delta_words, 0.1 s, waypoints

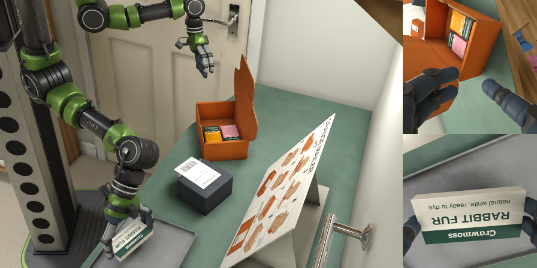R -160 852 651, 6 100 -4, 63 -1 78, 105, tips 0 -61 145, 12 61 146, -12 61 147. L 34 762 1313, 30 64 -70, -25 76 60, 25, tips 0 22 145, 12 -20 146, -12 -20 146. Base. Camera 908, 1 62 78, 100 -2 0

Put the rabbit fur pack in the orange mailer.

R right 50 up 60 away 60 ccw 5 close 15t500512501i500489501m500490501 L away 1 tipaway 0 open 1t500500500i500500500 B500500500
